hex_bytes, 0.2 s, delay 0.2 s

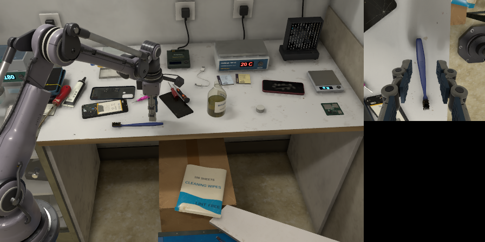R -109 792 930, -4 100 0, -5 0 -100, 36. Camera 1618, -1 67 74, 100 2 0

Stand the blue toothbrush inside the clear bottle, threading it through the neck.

8027F38318077FE7C0A8E
